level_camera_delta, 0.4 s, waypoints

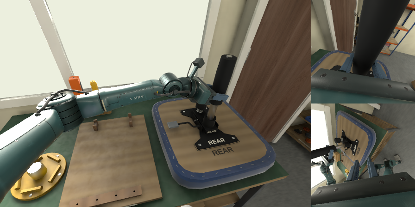R 482 265 203, -46 77 44, 62 63 -46, 24. L 232 298 447, 90 33 28, 29 2 -96, 49. Base. Head 11 38. Camera 557, 0 61 79, 100 0 0

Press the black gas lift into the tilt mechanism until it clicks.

R501500500500500500500 L501516500499500500490 B500500500
